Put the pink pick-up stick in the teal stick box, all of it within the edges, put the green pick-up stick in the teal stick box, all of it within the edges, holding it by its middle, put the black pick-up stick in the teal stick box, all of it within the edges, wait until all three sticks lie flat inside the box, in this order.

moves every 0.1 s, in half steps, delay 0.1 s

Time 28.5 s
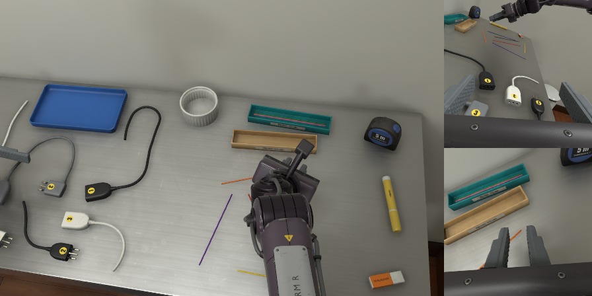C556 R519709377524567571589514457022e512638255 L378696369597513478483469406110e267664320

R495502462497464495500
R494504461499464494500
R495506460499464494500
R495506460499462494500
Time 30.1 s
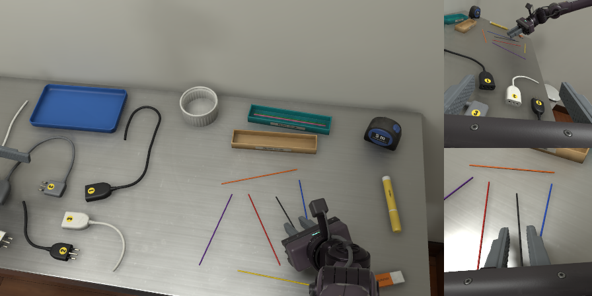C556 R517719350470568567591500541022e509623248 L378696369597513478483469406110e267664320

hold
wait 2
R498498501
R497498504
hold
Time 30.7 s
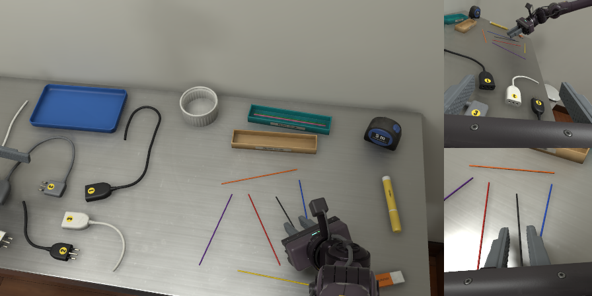C556 R517719351470568567591500541022e509623248 L378696369597513478483469406110e267664320

hold
R498506496
R498514496
R498516496
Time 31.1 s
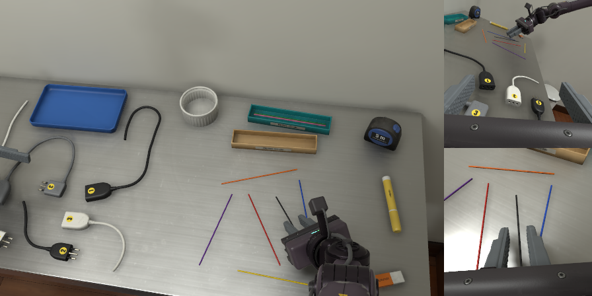C556 R517719351470568567591500541022e510624248 L378696369597513478483469406110e267664320

R499514498
R499510498
R499504498
hold
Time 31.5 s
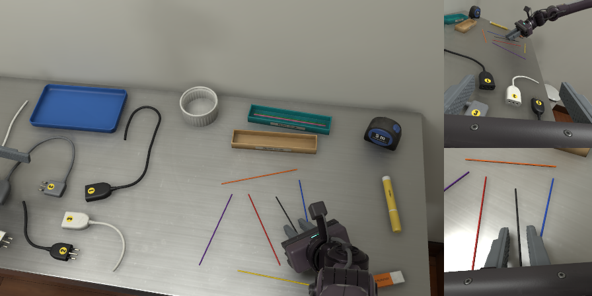C556 R517723351470568566591500541022e510626249 L378696369597513478483469406110e267664320

hold
R497498499500500500478
R497500499
hold
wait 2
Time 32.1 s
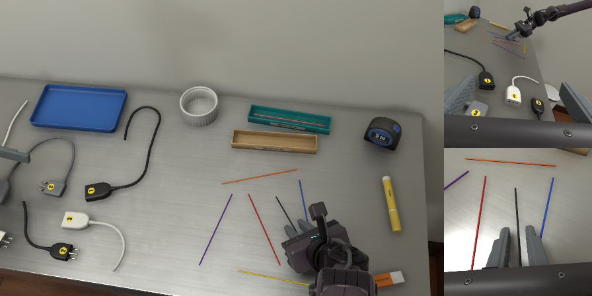C556 R517723351470568567591500541012e510626249 L378696369597513478483469406110e267664320

hold
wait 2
R499496498
R497490499
R497478504501502502500
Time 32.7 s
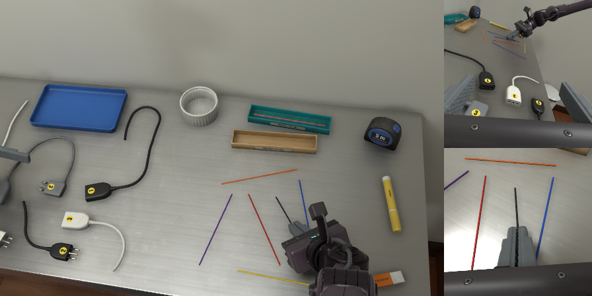C556 R517723351470569566591500541001e510626249 L378696369597513478483469406110e267664320

R499468507501508502500
R500464518499520503500
R500464531500530504500
R503470537498536505500
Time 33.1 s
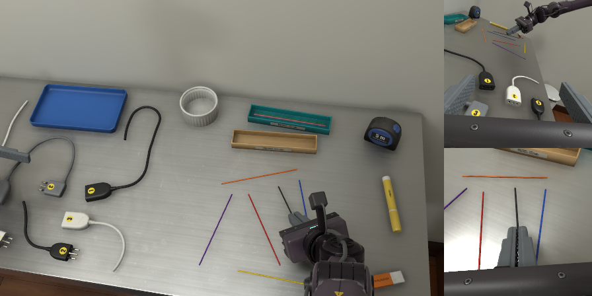C556 R517718353474568569594502534001e509623248 L378696369597513478483469406110e267664320

R501476538498536505500
R501480538500536504500
R502484535501536506500
R500486536501536506500
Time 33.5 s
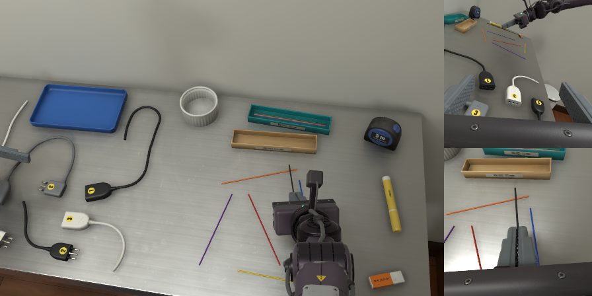C556 R518712363493568573600507503001e509624248 L378696369597513478483469406110e267664320

R500488536501536506500
R501490538501536506500
R501490538500536504500
R502492535500536504500
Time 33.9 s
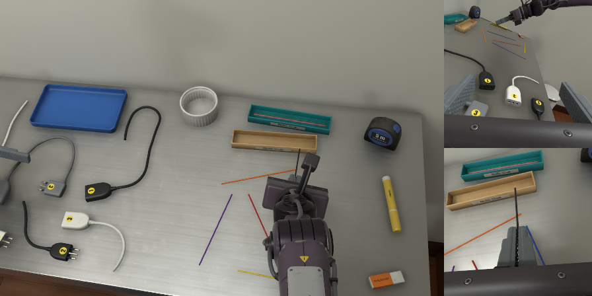C556 R518710372510568573596512475001e511631251 L378696369597513478483469406110e267664320

R501492533503536505500
R499492534503536505500
R500492536504536504500
R500494536504536504500
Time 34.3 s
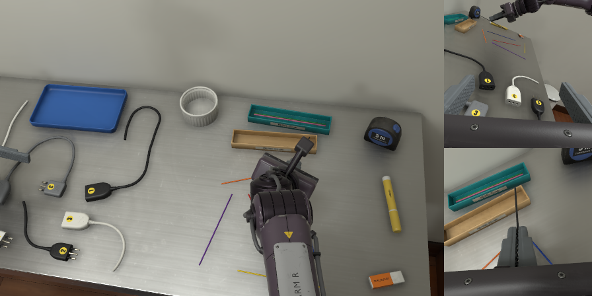C556 R519709380527567569585516450001e512642257 L378696369597513478483469406110e267664320

R501496533503538505500e491556558
R501496533504536504500
R500496536504536503500
R499498534504536503500
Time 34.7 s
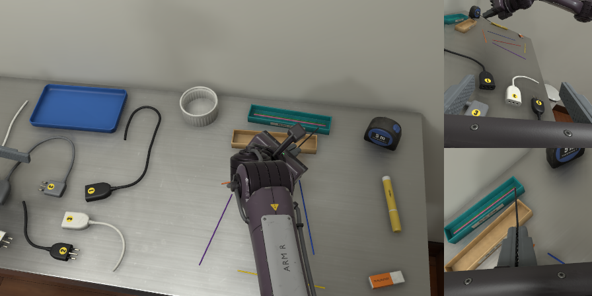C556 R520708388543567561567521429001e510653269 L378696369597513478483469406110e267664320

R499496534506536504500
R501496533506536504500
R499498534505536502500
R499500534505538502500
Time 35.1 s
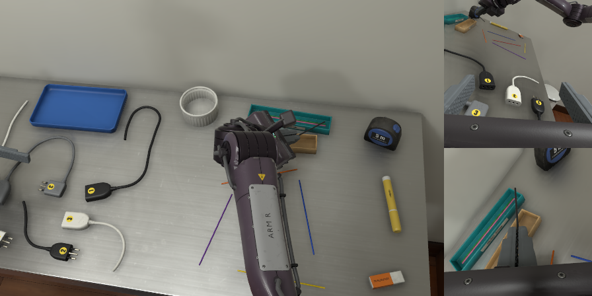C556 R520708396557566549544526414001e504663283 L378696369597513478483469406110e267664320

R499500534505538502500
R498500532507536501500
R498500532507536501500
R498502532507536501500
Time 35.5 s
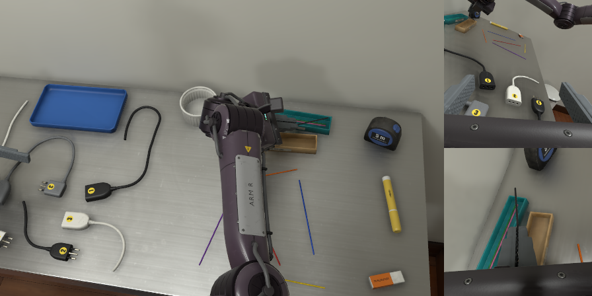C556 R520709404568565534517530406001e495669299 L377696369597513478483469406110e267664320

R499504534506536499500
R499506534506534499500
R497506530506532499500
R499508525506528499500
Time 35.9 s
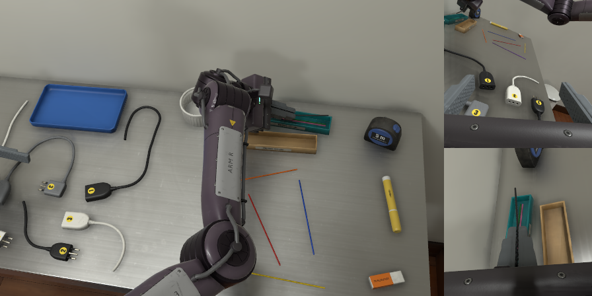C556 R520710412574564519494534406001e484667314 L377696369597513478483469406110e267664320

R501508520506522499500
R501508511504514498500
R502508504502508499500
hold
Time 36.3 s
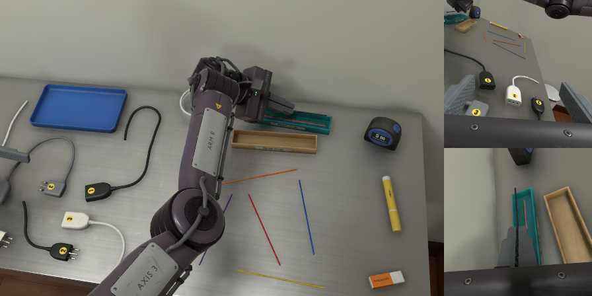C556 R520713417577563506477537410001e472662325 L377696369597513478483469406110e267664320

hold
R500498496
hold
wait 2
R499498494
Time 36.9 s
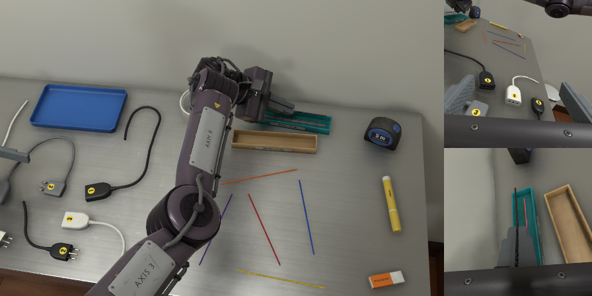C556 R520714417577563506477537410001e471661326 L377696369597513478483469406110e267664320

R501498493
R501500493
hold
hold
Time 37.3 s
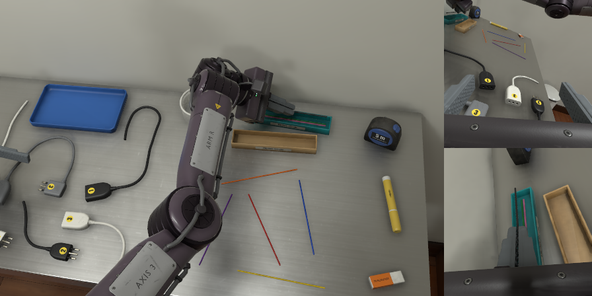C556 R520714417577563506477537410001e471661325 L377696369597513478483469406110e267664320

hold
R501504497
R502512499502500499500
R501518497
R500520496
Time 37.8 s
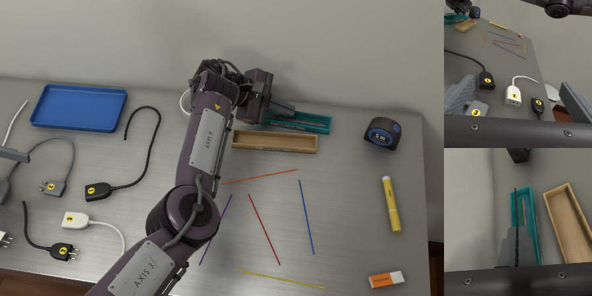C556 R520715417577563506477538410001e470661326 L377696369597513478483469406110e267664320

R500518496
R498512496500500500510
R498506496500500500506
hold
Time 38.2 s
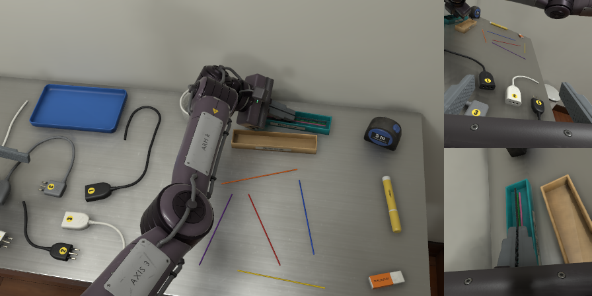C556 R520720417577563506477538410001e468662327 L377696369597513478483469406110e267664320

R499498494
R499498494
hold
hold
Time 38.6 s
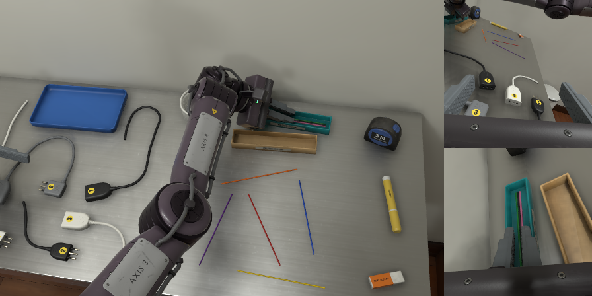C556 R520720417578563506477538410009e467662327 L377696369597513478483469406110e267664320

hold
hold
hold
R499492494
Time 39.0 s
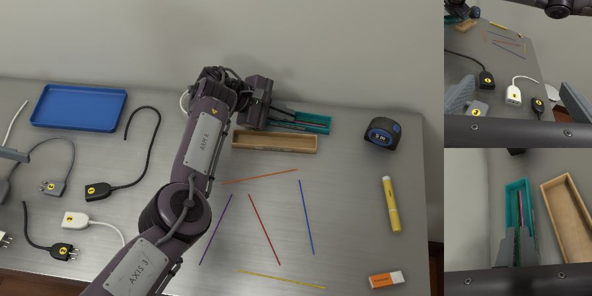C556 R520720417577563506477538410005e467662327 L377696369597513478483469406110e267664320

R499484494
R499470494
R498456492
R493440481
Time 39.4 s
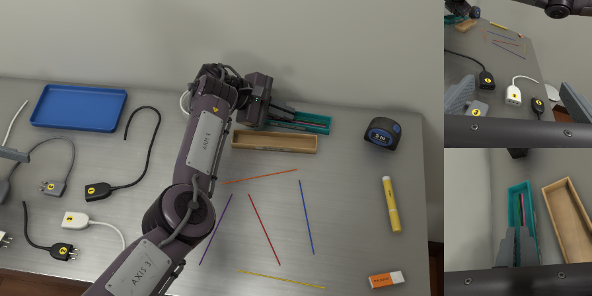C556 R520718417577563507477538410005e469662326 L377696369597513478483469406110e267664320

R487432469500500500540
R481436458498500501540
R476444452498500501540
R476458452500500500540
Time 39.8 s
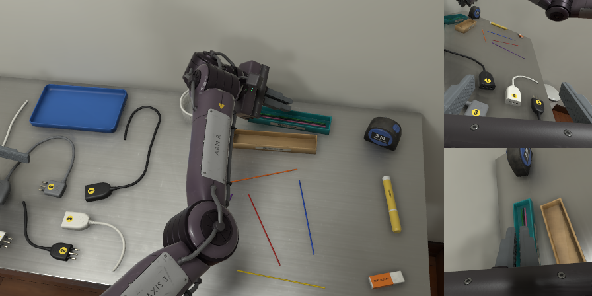C556 R517703412577563507477538410005e478664320 L377696369597513478483469406110e267664320

R480470456500500500540
R487482469498502501540
R491490482498502501540
R496496491500500500540
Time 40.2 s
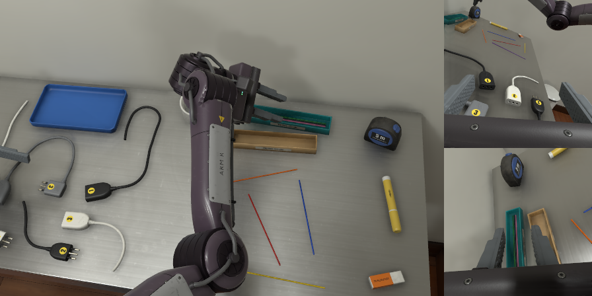C556 R513696403577563507477538410041e480672314 L377696369597513478483469406110e267664320

R497500495500500500540
R500500496500502500540
R499500498500500500540
R499498498500500500540
